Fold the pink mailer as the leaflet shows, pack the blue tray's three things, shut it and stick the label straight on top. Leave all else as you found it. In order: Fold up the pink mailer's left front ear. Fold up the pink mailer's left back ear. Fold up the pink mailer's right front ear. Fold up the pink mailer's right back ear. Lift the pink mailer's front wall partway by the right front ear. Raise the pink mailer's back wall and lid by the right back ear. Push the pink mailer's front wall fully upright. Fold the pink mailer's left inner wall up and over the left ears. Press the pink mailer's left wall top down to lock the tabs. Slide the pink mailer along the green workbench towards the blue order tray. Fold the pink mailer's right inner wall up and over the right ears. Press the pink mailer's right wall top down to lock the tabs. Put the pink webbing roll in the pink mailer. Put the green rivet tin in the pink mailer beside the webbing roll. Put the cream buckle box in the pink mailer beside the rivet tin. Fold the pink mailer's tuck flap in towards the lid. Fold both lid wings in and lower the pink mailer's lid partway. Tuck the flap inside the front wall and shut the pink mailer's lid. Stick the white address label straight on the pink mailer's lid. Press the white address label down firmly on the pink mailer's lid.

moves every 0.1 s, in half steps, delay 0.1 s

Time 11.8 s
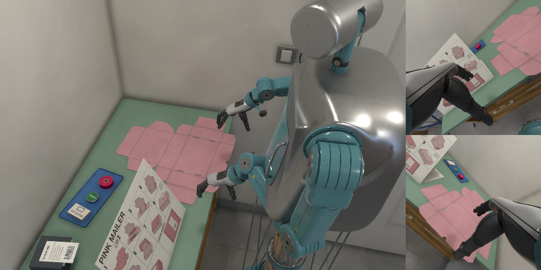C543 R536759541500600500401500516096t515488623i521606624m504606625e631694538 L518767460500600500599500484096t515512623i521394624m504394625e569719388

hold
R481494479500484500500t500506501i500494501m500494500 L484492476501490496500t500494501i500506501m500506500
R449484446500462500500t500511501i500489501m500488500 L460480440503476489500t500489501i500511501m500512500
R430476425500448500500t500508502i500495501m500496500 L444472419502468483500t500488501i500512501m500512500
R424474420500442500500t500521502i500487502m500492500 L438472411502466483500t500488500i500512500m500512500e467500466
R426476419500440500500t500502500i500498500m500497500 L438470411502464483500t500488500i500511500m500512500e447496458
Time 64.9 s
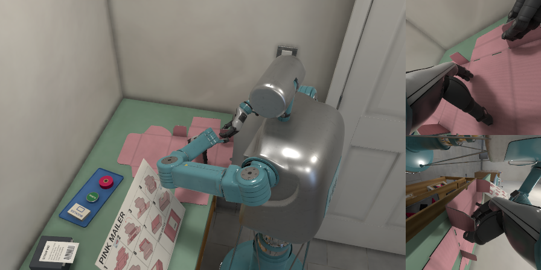C543 R530800577427567510486501401026t515526624i521567625m504567625e622786561 L501809550501600500554499416096t515512623i522395624m504394625e479743466

R500500500 L506512528501464502500e546540534
L506520524500470500500e548548526
L505526518501478502500e542544518
L504530511500484500500e535542510
L502530504e523530504
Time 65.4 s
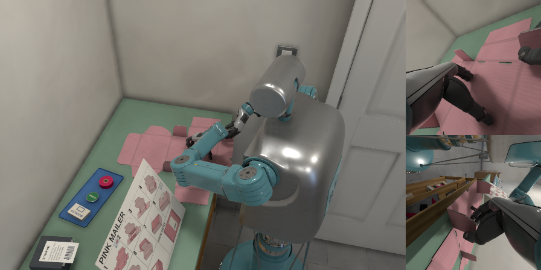C543 R531801577426567510486500401026t515526624i521567625m504567625e623786560 L503811557499600501577501436096t515512623i522395624m503395624e490752475

L500528500
Lt503498501m502497502
Lt504498501m503496502
Lt504497501
Lt505497501m503495502
R497502504 Lt505496501m504495502
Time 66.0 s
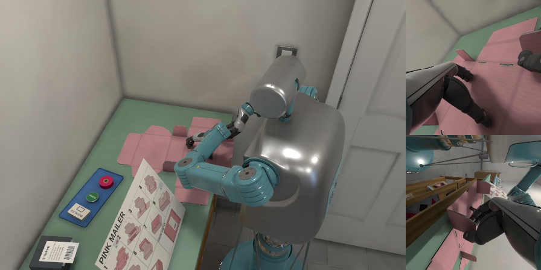C543 R531801577426567510486500401026t515526624i521567625m504567625e623786560 L503812558497600502579504439096t513514622i522395624m503396624e493755476

R497502506 Lt506496502m504494502
hold
Lt506495502
Lt506495502m504493501
Lt507495502
Rt500507500i500496500m500495500 Lm504492501
Lm505492500
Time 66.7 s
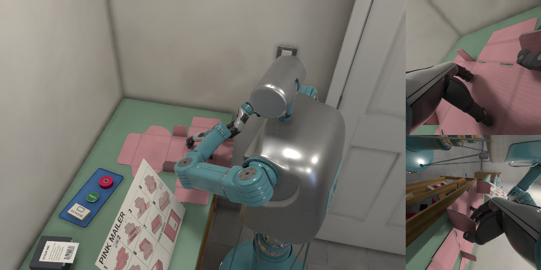C543 R531800577426567510486500401026t515527624i521567625m504567625e623786561 L503811558497600503579504439096t514513623i522395624m504395626e493755475

Ri500496500m500495500
Rt500505500i500496500m500495500
Rt500505500i500496500m500495500
Rt500505500i500496500m500495500 Lm503496500
Rt500505500i500496500m500495500 Lt506496501m502497500
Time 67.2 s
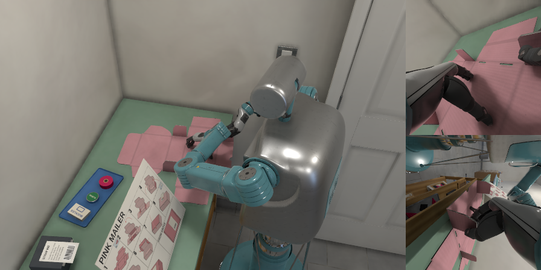C543 R531800577426567510486500401010t515535625i521561625m504559625e623786561 L503811558497600502579504439096t515512623i522395624m505391626e493755476

Rt500505500i500496500m500495500 Lm502498500
Rt500505500i500495500m500495500
Rt500500499i500495500m500499500 Lt507495502m501499501
Rt500500499i500495500m500500499 Lm501500501
Rt501509497i500496498m500496498 Lm501501501
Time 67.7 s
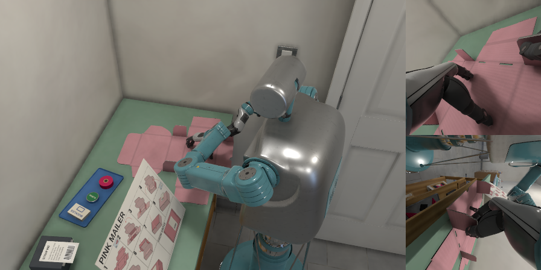C543 R531800577426567510486500401001t515538625i521554626m504555626e623786561 L503812558498600502579503439096t515513623i522395624m505391625e493755476

Rt503526490i499488494m500491496
Rt505539480i498479488m501487493 Lm501501501
Rt506541476i498476486m501485492 Lm501502502
Rm501484491 Lt507494502
L499528498495500496500m501503502
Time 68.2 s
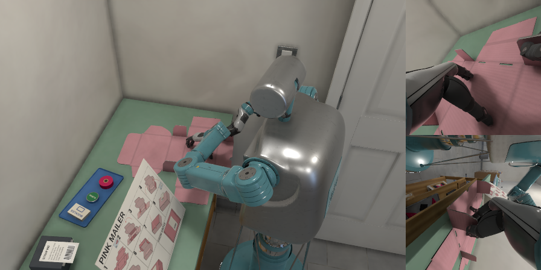C543 R531801577426567510487500401000t515542624i521553625m506554625e622786561 L503812558498600502579503439096t515513623i522395624m505391624e493755475

hold
Lm500504502
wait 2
L501528497t507493502m500505503
hold
Lm500506503
R495500503498500496500
R490498503498500488500 Lt508492502
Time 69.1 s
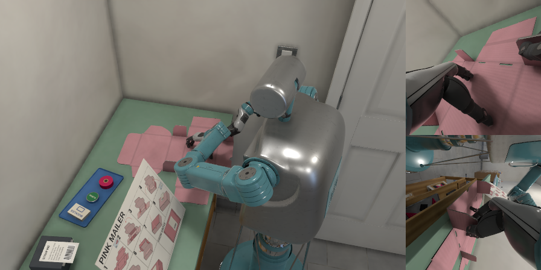C543 R531801577426567510487500401000t515542624i521553625m504554625e622786561 L503811558497600502579504439096t515513623i522395624m504391625e493755476

R484496504496500477500 Lm500507502
R478494505493500467500
R472492506493500458500e433488564 Lm500508502
R463494507493500449500e416478571 Lt508491502
R456496508492502443500e411458588 Lm500509502
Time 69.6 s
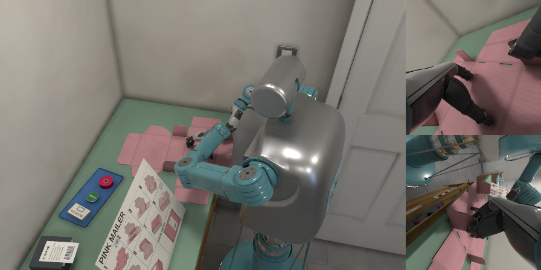C543 R527799578448585507487500401000t515542624i521553625m504554625e608782576 L503811558497600502579503438096t515513622i522395624m504392625e493755476

R456500508491502441500e410440590
R457504510489502442500e409438575 Lt507492502
R458508511491502446500e406442554 Lt507494501m500510502
R462514509493500449500e406448533 Lt506495501m501511503
R463518507492500452500e407452517 Lt506496501
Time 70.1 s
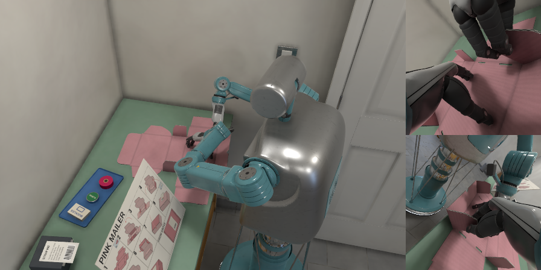C543 R520800579493600501486500401000t515542624i521553625m504554625e589770591 L503811558498600502579503438096t516512623i522395624m504391625e493755476

R465520508492502461500e419462506 Lm501512503
R472522506495502475500e440474499
R475524505499500485500t506539477i498476487m501483490e460482494 Lt505496500
R479524503500500491500e467488493 Lm500512502
R481524503499500494500e474492494 Lm500513503
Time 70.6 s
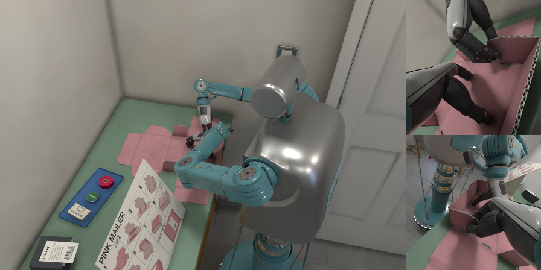C543 R514803580524597497486500401000t515542624i521553624m504554625e570760593 L503811558497600502579503439096t516513622i522395624m504392625e493755476

R486522503500500496500e477492496 Lt507496501
R489520504499500498500
Lt507495501m500514503
Lt506494501
Lt505494501
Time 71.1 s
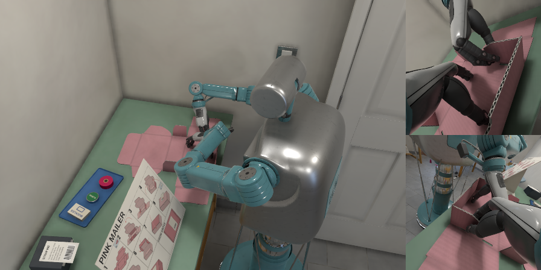C543 R511806580529596496486500401000t515542624i521553624m505554626e565758592 L503811558497600502579503438096t517513622i522395624m504392625e493755476

Lm500515502
Rt504534482i498480490m500485491 Lt504495501
R496508502t501515495i499491497m500493497
R496504502t500499500i500501500m500501500 Lt503494501
Lm501515503
Rt500499499i500502499m500502499 Lm501516503
Rt500499500i500502500m500502500 Lt502494501
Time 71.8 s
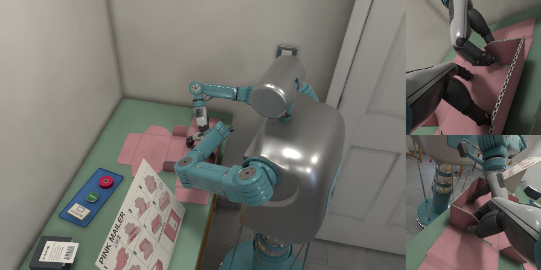C543 R511806580528596496486500401001t516539625i521555625m505555626e565758592 L503811558498600502579503439096t517513622i522395624m504392625e493755476

R496502500t499496499i500504500m500505500
R471492505501500515500t499489500i500510501m500509500
R440480510505500534500t499488500i500512501m499510500 Lm501517503
R423476513507500546500t500491500i500508500 Lt501494501
R421480514507500551500i500503500
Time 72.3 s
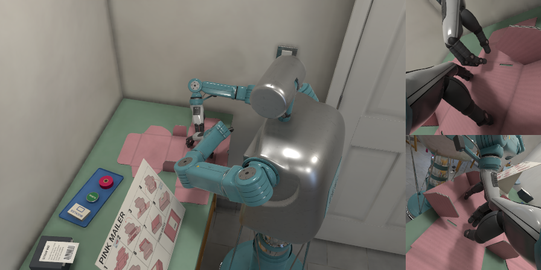C543 R500803582508600499486500401024t515528624i521567625m504566626e564757592 L503811558497600502579503439096t517512622i522395624m504393625e493755476

R425486514507500542500
R433492511506500531500
R441498509503500519500 Lt500495501
R451502511 Lm501518502
R467504507
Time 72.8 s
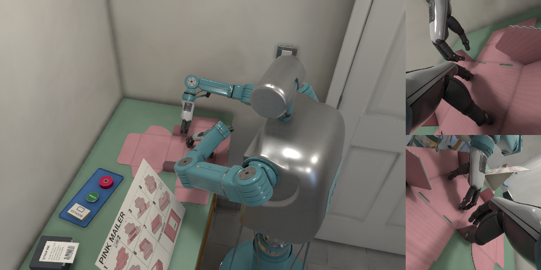C543 R482800584483599503486500401026t515526624i521567625m504567626e557755589 L503811558497600502579503439096t516512622i522395624m504393625e493755476

Lt500494501
Lm501517503
hold
Lm501518503
hold
hold
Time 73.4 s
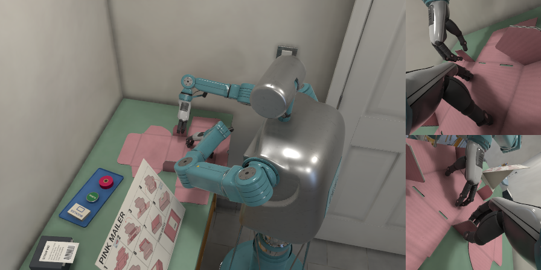C543 R481801584483599503486500401026t515526624i521567625m504567626e555754588 L503811559497600502579503439096t516512622i522395624m504393625e493755476

R500504500
hold
hold
hold
Lt499494501
Lm501519502
hold
hold
hold
hold
hold
hold
Lm502519502
hold
hold
hold
hold
Lt498494501
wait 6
Lm501519502
hold
Lt498494501
hold
hold
hold
hold
Lt497494501
hold
hold
R497502504t500503500i500496500m500495499
R497502504498498501500t500504500i500495500m500494499
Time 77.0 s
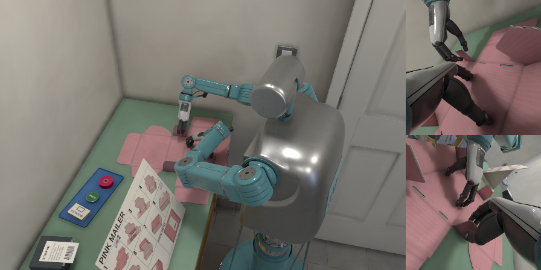C543 R481801584483599503486500401026t515526624i521567625m504567626e556754588 L503811559497600502580503439096t516512622i522395624m504394625e493755476

Ri500495500m500495500
R498502501500500500500t500504500i500495500m500496500
Ri500495500m500496500
R499502503t500503500i500495500m500495500 Lm501519503
Rt500503500i500495500m500495500
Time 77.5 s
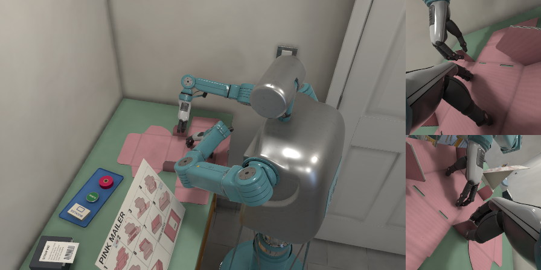C543 R481801584483598502487500401013t515532624i521560625m504560625e555754588 L503811559497600502580503440096t516512622i522395624m504394625e493755476

Rt500504500i500495500m500495500
Ri500494500m500495500 Lt497494501
Rt500504500i500495500m500495500 Lm502519502
Rt500504500
Rt500501500m500500499
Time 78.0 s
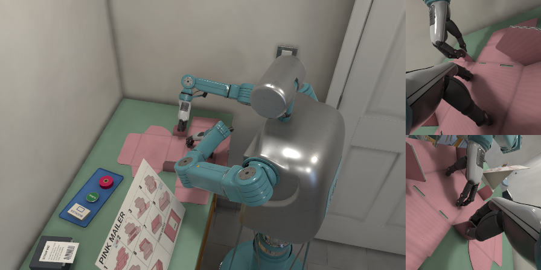C543 R481801584483598502487500401001t516536624i522552626m504552626e555754588 L503811559497600502580504440096t516512622i522395624m504394625e493755476

R503502501501500506500t500505498i499495498m500499499
R509500500502500517500t501510496i499493497m500497498
R518500499504500528500t501512496i499492497
R524498498505500538500i499492497m500496499
R531500499505500547500
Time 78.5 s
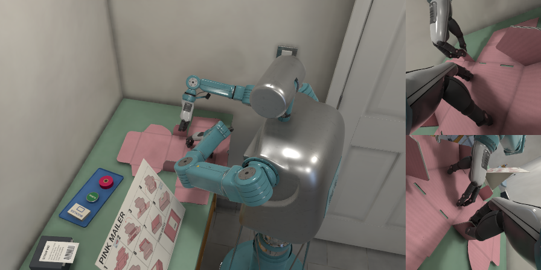C543 R482800584471596504486500401000t515537624i521551626m504552625e563758591 L503811559497600502580504440096t515512622i522395624m504394625e493755476

R537504496506500553500e618542511
R539506497508498557500
R541510496509498554500 Lt497494501m501517502
R537512496505500534500
R530514497500500509500 Lt498494501m500516502
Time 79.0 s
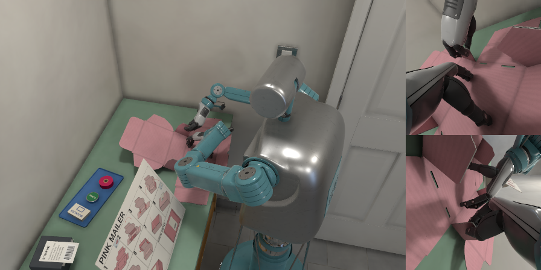C543 R489800583430571510487500401000t514537624i521550626m504551626e592769592 L503811559497600502579503439096t514512622i522395624m505396625e493755476

R524520498498500492500 Lm500515502
R522524499498500483500
R519528501495500475500t505512496 Lt499494501
R514532501494500469500 Lm500514502
R510534501495500466500
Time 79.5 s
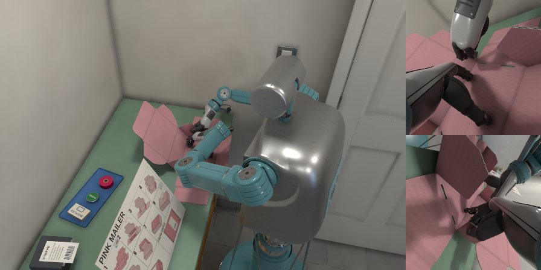C543 R495802582433574509486500401000t512537624i521550626m504551625e597769593 L503811559497600502579503439096t514512622i522395624m505395625e493755476

R504534500496498468500 Lt499495501m500514503
R501532502496498472500
R499530503496500477500 L501528493t500495501m500514503
R497528504498502483500 L501516493e502514492
R496524502499500489500 L499504494m500513502e503518489
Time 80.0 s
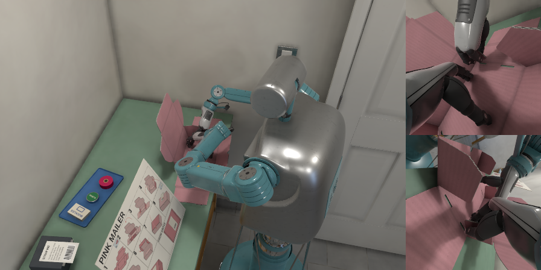C543 R498808582453588506487500401000t515537624i521550625m504551625e589767594 L503811559497600502579503439096t514510622i522395624m505394626e493755476

R496518502499500494500 L500490496e501508493
R495512503 L500482496t501502501
L497484499t501504500m499497499
Lt501504500m500489498
Lt500503500m500488498
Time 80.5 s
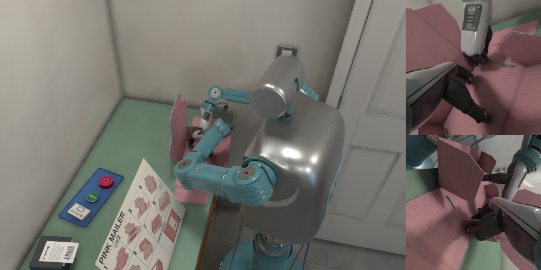C543 R498809582456590506487500401000t516538624i521550626m504551625e588767594 L503808557499600500579501439094t515509623i522395624m504406628e493756475

hold
hold
Rt502511497m501496498
hold
L499502503
hold
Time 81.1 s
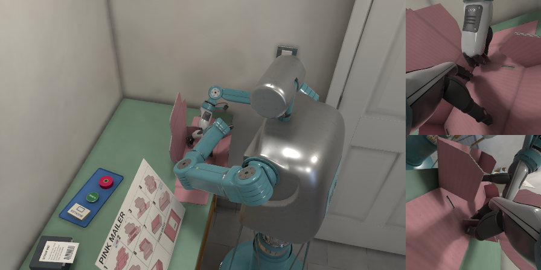C543 R498809582456590506487500401000t516537624i521550625m505551625e588767594 L503808558500600500579500439096t515512623i522395624m504394626e493756475

hold
hold
L500502500
hold
hold
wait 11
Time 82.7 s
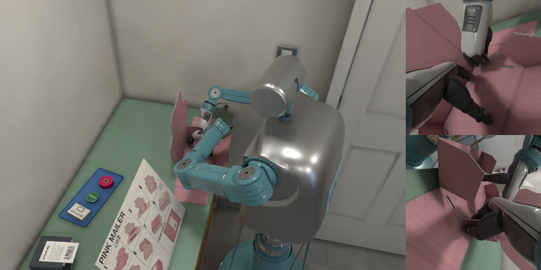C543 R498809582456590506487500401000t516537624i521550625m505551625e588767594 L503808558500600500579500439096t515512623i522395624m504394626e493756475

hold
hold
hold
Rt501511496i499494497m500496497
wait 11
R494508501 L496500500 B499499500
R488508502 L489500501 B496497501
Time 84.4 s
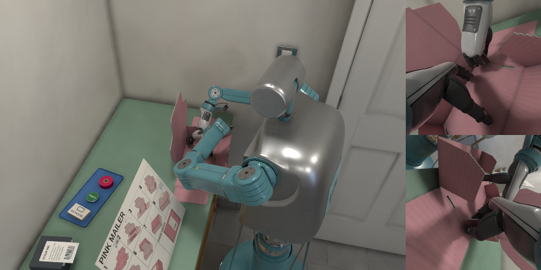C543 R498810582456590506487500401000t516538624i520551625m505551624e588767594 L503808558500600500579500439096t515512623i522395624m504394626e493756475

R483508502 L483500502 B493495501
R480508502 L480500502 B490494501
R479508503 L478502501 B489494501
R479508503 L477502499 B490494501
R480508502 L478500501 B491494501
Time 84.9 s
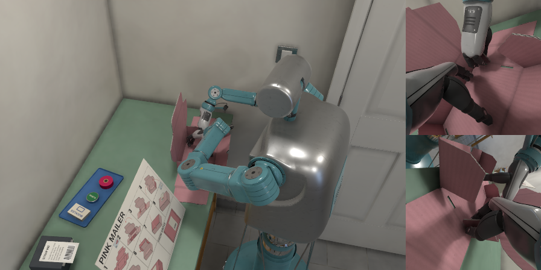C543 R497810582456590505487500401000t515538624i520551625m505552624e588767593 L503808558500600500579500439096t515512623i522395624m504394626e497755474

R485508501501502497500 L483500502 B493496501
L491500500500502500500 B496498501
R497506499
hold
hold
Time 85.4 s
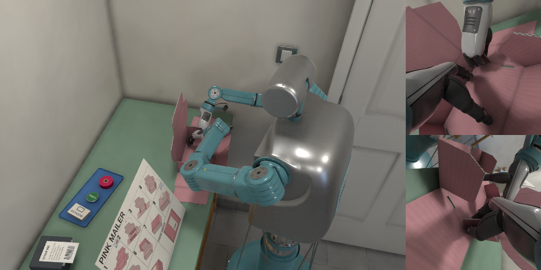C543 R497810582456590506487500401000t515538624i520551625m505551624e587767592 L503808558500600500579500439096t515512623i522395624m504394626e499755473

hold
R500500500500500500500
hold
hold
hold
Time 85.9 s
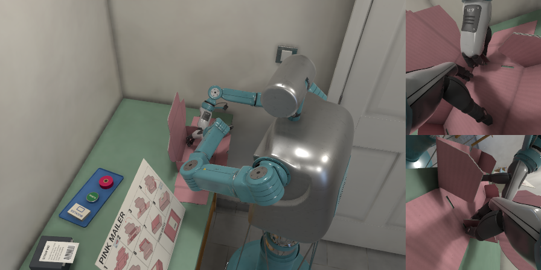C543 R497809582456590506487500401000t515538624i520551625m505552624e587767593 L503808558500600500579500439096t515512623i522395624m504394626e499755473

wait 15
R500506500 L498500501
R497506499 L496500500 B499499500
R494504501 L493500499 B497498500
R489504501 L491500500 B495497501
R487506500 L487500500 B494496501
R484506500 L481500499 B493495501
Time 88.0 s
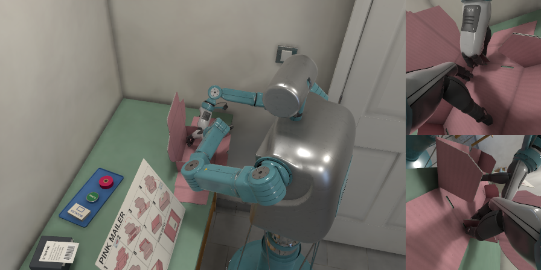C543 R497809582456590506487500401000t515538624i520551625m505552624e587766592 L503808558500600500579500439096t515512623i522395624m504394626e500755472

R480506501 L478500501 B492494501
R478506501 L477500499 B490494501
R475506500 L475500500500502500500 B489493501
R472506499500502500500 L472500499 B489492502
R473506501 L470500500 B488492502
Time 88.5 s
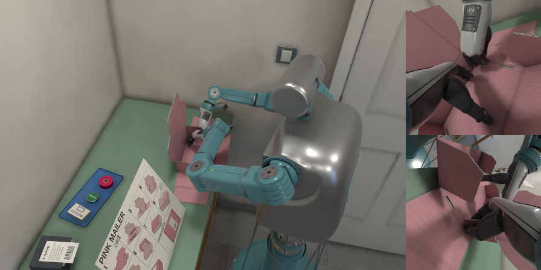C543 R497809582456590506487500401000t515538624i520551625m505552624e587766591 L503808558500600500579500438096t515512623i522395624m504394626e504754471

R470506500 L469502501 B487492502
R469504501 L470500500 B487491502
R468504499501502497500i500493498m500496499 L470500500 B487491502
R469506501 L469502501500502500500 B487491502
R470506500 L469500501 B488491501
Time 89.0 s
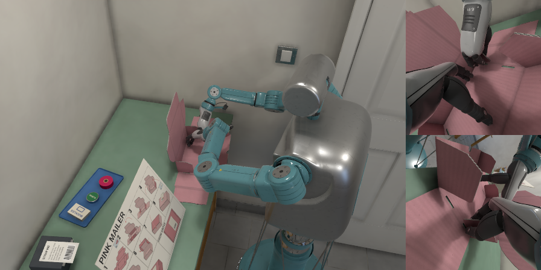C543 R497809582456590506487500401000t515538624i521551626m504552625e586763589 L503808558500600500579500438096t515512623i522395624m504394626e512753470

R470506500 L470500498 B488492501
R471508501 L473500500 B488493502
R475506499 L474500498 B489493502
R477506499 L475500499e493490499 B491493501
R479506502 L479502502 B492494501
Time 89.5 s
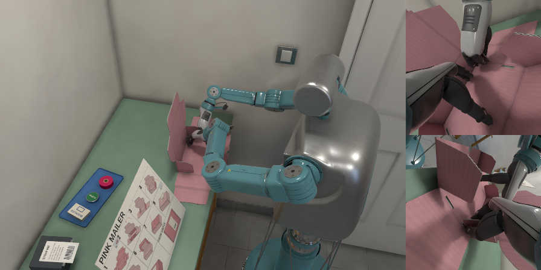C543 R497809582456590506487500401000t515538624i521551626m504551625e585759586 L502808558500600500579500439096t515512623i522395624m504394626e518751470

R482506500500502500500 L483502502 B493495501
R484506499 L487500500500502500500 B494496501
R489506501 L488500499 B495497501
R492506502
L496500500
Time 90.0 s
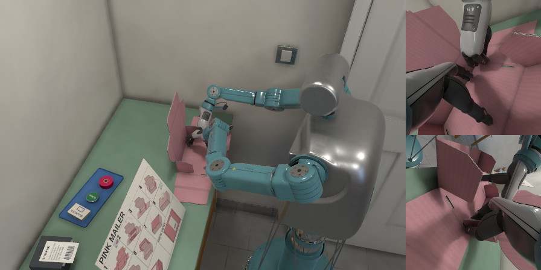C543 R497809582456590506487500401000t515538624i521551626m504552625e585758585 L503808558500600500579500438096t515512623i522395624m504394626e521750470

hold
hold
hold
R500500500500500500500
hold
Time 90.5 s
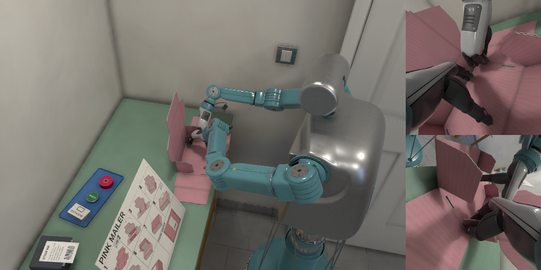C543 R496809582456589506487500401000t515538624i521551626m504552625e585757585 L502808558500600500579500438096t515512623i522395624m504394626e521750470

hold
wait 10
Rm500495497
R503506501t502516494i499489495m500493496 L500488500
R505510502t504529486i498481490m501489493 L506452499500498500500
R507514501501500497500t506538479i497475486m501486492 L518426500502492504500
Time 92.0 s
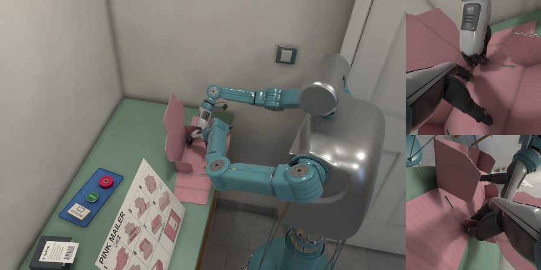C543 R496809582456589506487500401000t515538624i521551626m504551625e585757585 L502807558500600500579500438096t515512623i522395624m504394626e521750469

Rm501486492 L544434502506478512500
Rm499486492 L564454503509464522500
L575468507510458524500e536504549
R504508503m502487492 L575478507512458523500e547506557
L576498504511462521500e557516554
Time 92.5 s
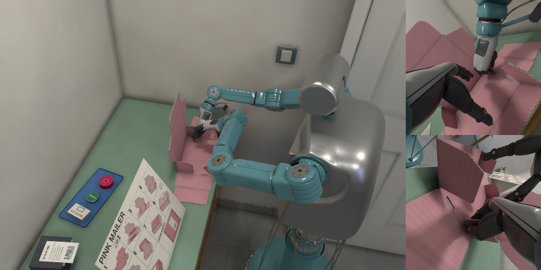C543 R497809582456590506487500401000t515539623i521550625m505551624e585758585 L514792559486599505590514458096t515512623i522395624m504394626e523748475

L568526501506472517500e560524543
Rm503488493 L540560500503486510500
L509568500
L481534503
L467492506
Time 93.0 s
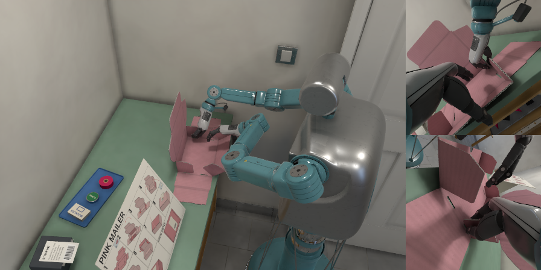C543 R497810582456590506487500401000t515539623i521550625m502550624e585758585 L526801559473596506594528479096t515512623i522395624m504394626e535754483

L464476505
L467478506
L465482507
R501508502501500502500 L465484507
R503508501505500509500 L462488506t501496501
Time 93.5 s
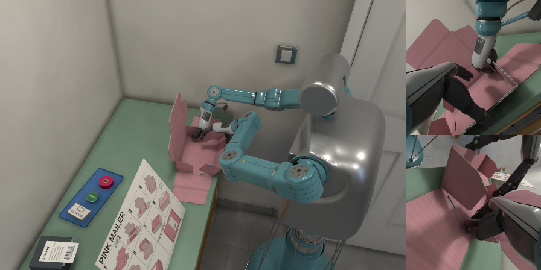C543 R497810582456590506487500401000t515539623i521550625m502550624e585758585 L518797560473596506594527478096t515515622i522395624m504394626e532752482

R504510500509500513500 L462494506t501495502
R504510498511500517500 L469498505
R504510500509498518500 L477500503t501494502
R504510500509498518500 Lt502493502
R504512500512498519500 Lt502493502
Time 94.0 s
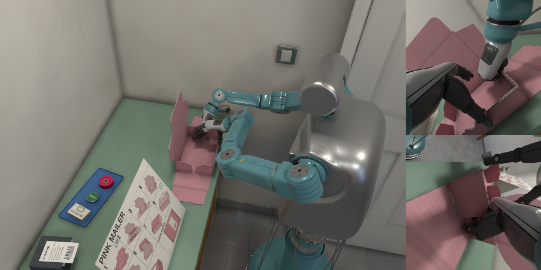C543 R497810582444582511487505401000t515539624i521550625m502550624e593763587 L510794562474596506594527478096t515515622i522395624m504394626e530750482

R504512498512498519500 L496504500
R504512498512498519500 Lt501494502
R504512498512500519500
R504512498511500517500
Rt505538478
